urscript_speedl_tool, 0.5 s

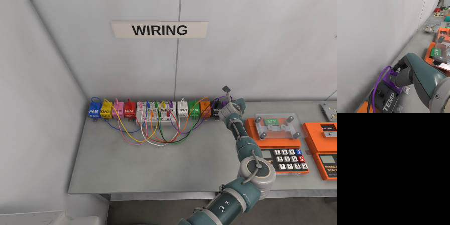R 334 841 607, -16 79 60, 96 -2 27, 1, tips 17 36 124, 16 59 126, 6 45 63, -10 43 56, -22 42 51. Base. Camera 910, 1 84 54, 100 -1 0

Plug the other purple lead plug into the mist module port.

speedl(in_tool([-0.010, -0.002, 0.010, 0.00, 0.00, 0.00]), a=5)
rq_move(255)
set_thumb([0.000, 0.000, 0.000])
set_index([0.000, 0.000, 0.000])
set_middle([0.000, 0.000, 0.000])
set_ring([0.000, 0.000, 0.000])
set_little([0.000, 0.000, 0.000])
set_base([0.000, 0.000, 0.000])
